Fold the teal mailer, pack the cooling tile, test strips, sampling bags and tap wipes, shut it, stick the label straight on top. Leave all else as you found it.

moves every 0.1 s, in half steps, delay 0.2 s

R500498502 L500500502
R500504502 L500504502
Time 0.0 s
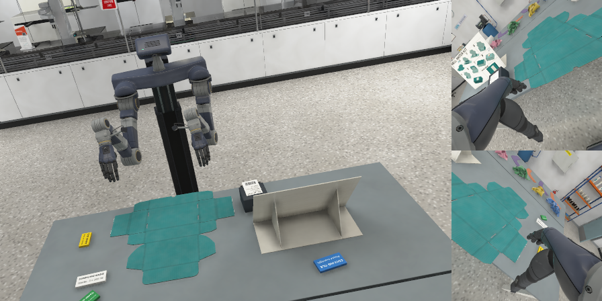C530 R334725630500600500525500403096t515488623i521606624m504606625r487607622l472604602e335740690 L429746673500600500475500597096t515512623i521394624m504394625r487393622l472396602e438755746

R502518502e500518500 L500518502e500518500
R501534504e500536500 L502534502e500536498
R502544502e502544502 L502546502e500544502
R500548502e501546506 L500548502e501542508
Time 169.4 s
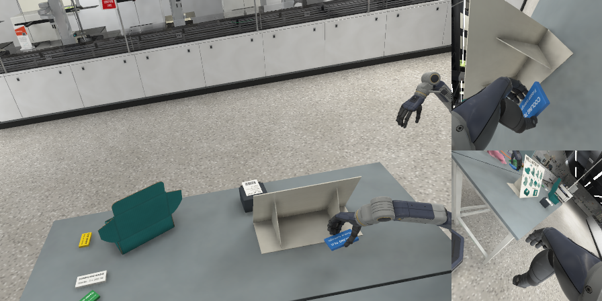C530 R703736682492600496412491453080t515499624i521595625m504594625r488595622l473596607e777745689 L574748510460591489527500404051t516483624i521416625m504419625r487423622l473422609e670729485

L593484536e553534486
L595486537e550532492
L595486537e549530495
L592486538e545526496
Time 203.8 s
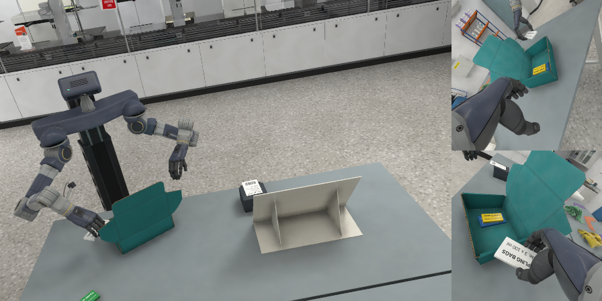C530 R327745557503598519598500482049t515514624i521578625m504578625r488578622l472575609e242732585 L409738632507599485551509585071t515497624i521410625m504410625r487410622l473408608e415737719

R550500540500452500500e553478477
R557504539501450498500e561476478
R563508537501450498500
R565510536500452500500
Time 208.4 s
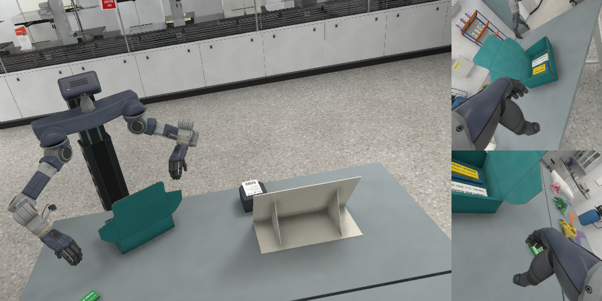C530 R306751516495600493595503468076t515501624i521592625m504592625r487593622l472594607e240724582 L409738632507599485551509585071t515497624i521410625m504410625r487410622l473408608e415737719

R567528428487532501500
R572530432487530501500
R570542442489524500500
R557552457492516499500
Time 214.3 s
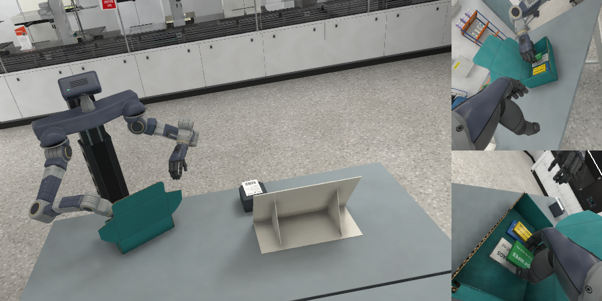C530 R355768574513598486584496555044t516516624i521575625m504575625r487571622l473572609e257738585 L409738632507599485551509585071t515497624i521410625m504410625r487410622l473408608e415737719

R497512501
R497508501
hold
hold
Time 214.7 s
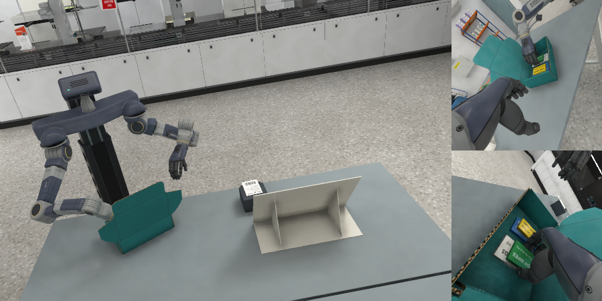C530 R355772574513598486584496554044t515516624i521575625m504575625r487571622l473572609e257740586 L409738632507599485551509585071t515497624i521410625m504410625r487410622l473408608e415737719

R499500502500498500500t499517498i500491499m501495499r500498499 Lt500496500i500504500m500504500r500504500l500504501
Rt500506500i500497500m500498500r500499500 Lt500489500i500510500m500510500r500511500l500510501
Rt500499500i500501500m500501500r500501500l500501500 Lt500494500i500503500m500502500r500506500l500506501
Rt500498500i500502500m500502500r500503500l500503500 Lt500499500i500502500m500502500r500502500
Rt500497500i500503500m500503500r500504500l500504500 Lt500501500r500502500l500502500
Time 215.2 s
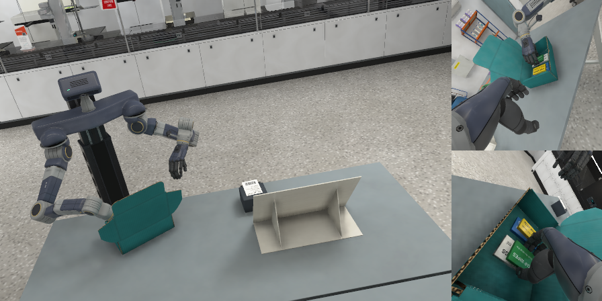C530 R355772574513598486583497555046t515514625i521576626m504576625r487571622l473572609e257739586 L409738632507599485551509585057t515489625i521417625m504417625r487418622l473416609e415737719

Rt500496500i500504500m500504500r500505500l500505500 Lt500492500i500506500m500504500r500503500
Rt500496500i500505500m500505500r500510500l500508500 Lt500497500i500503500m500503500l500502500
Rt500498500l500507500 Lt500497500m500501500
Rl500506500 Lt501490499i500506500m500504500
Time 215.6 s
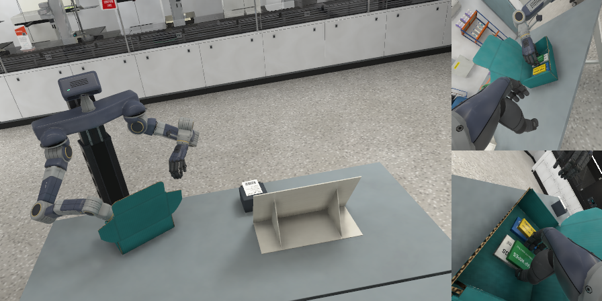C530 R355772574513598486583497555055t515510625i521581626m504580625r487577622l473579610e257740586 L409738632507599485551509585051t515486625i521420625m504419625r487420622l473418609e415737719

Rt500501500m500501500l500504500 Lt500497500i500502500m500501500
Lt500502500i501500500m500501500
hold
R498498499 L500498500499498502500i500499500
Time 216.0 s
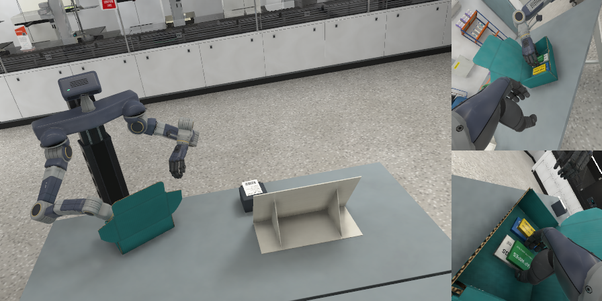C530 R355772574513598486583496555057t515510625i521582626m504583625r487583622l473585609e257740586 L409738632507599485551509585046t515482624i521422626m504420625r487420622l473418609e415737719

R498494499 L507492488500488511500
R497488501 L514486476500480522500
R499476502 L517484470500476526500
R499460502 L519486469499474528500
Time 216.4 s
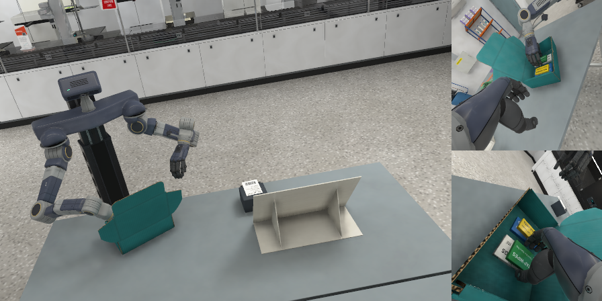C530 R355771574513598486583496555057t515511625i521582626m504583625r487583622l473586610e257739586 L411736629500599486543513589050t515486624i521421626m504420625r487420622l473418609e415737717

R499434502 L519486471499476528500
R500410500500502500500e509452473 L518486473500476526500
R508398497501512498500e512446472 L518486473498474525500
R516396494502524496500e516448476 L519488475498474525500
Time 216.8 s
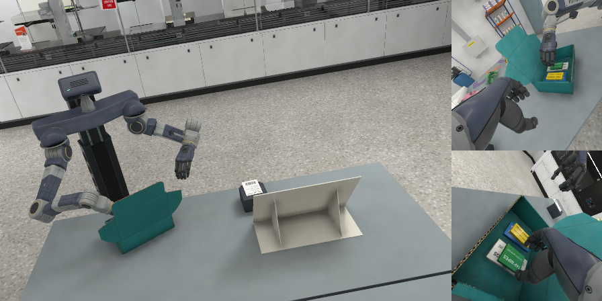C530 R355757573513598486584496555057t515511625i521582626m504583625r487583622l473586610e258732582 L414733622481597484521520596050t515486624i521421626m504420625r487420622l473418609e416736713

R521400496504530495500e517452479 L519490475499476528500
R523410497505534493500e520454482 L519488475499476528500
R524424499503538493500e516462487 L517488475500474526500
R523436501504542491500e513466490 L517490475498474525500
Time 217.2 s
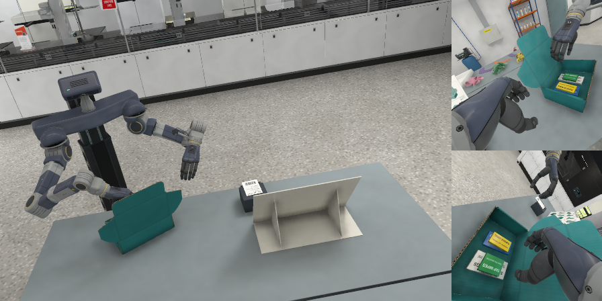C530 R360735572514598485593492535057t515511625i521582626m504583625r487583622l473586610e262721577 L418731616464591479498522598050t515486624i521421626m504420625r487420622l473418609e416736710

R523440503504546491500 L518492477498476525500
R524440504506546492500 L518492477500476526500
R526442504506546492500 L516492476499474528500
R524444504504546491500 L516492478499474528500
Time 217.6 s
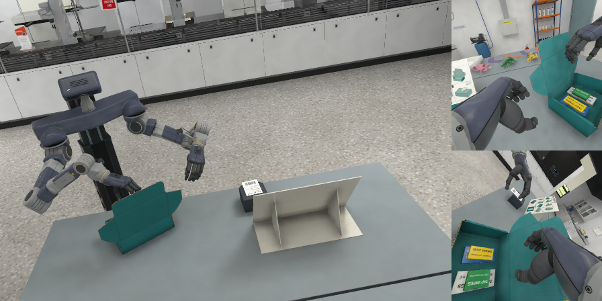C530 R366721572514598484599486501057t515511625i521582626m504583625r487583622l473586610e265713575 L422729610451582471475519595050t515486624i521421626m504420625r487420622l473418609e416737708

R524442504504544491500 L515494480500476526500e500500496
R524442506506544492500 L516494478498476525500
R524442506505546493500 L516494478498474525500
R525442502505546493500e553440509 L513494479500474526500
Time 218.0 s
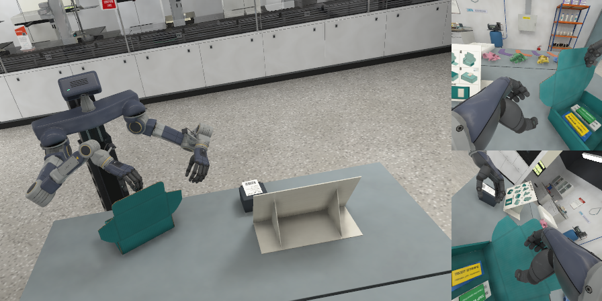C530 R372708573515597483592480467057t515511625i521582626m504583625r487583622l473586610e273703574 L426727604442571460454512588050t515486624i521421626m504420625r487420622l473418609e415738706

R534442497506544492500e557438515 L513494479499476528500
R543444490504544491500 L513498479499476528500
R555452477503544493500 L517506470500474526500
R565464464502540494500 L523516460500474526500
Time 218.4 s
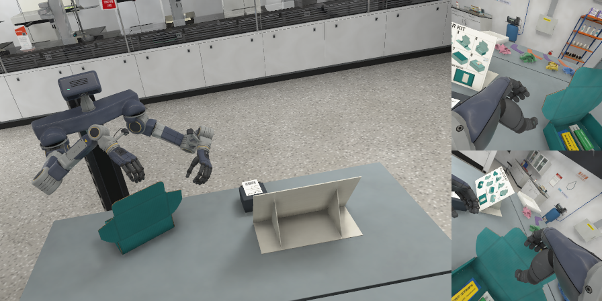C530 R380695571514597481574477436057t515511625i521582626m504583625r487583622l473586610e286689578 L429726599437557448436500577050t515486624i521421626m504420625r487420622l473418609e414739705

R571490449502530494500 L529530445500476526500
R566518441502518496500 L532540433500476526500e497498460
R535538463499508497500 L524542428499476523500
R503548493e497524492 L506536429498478521500
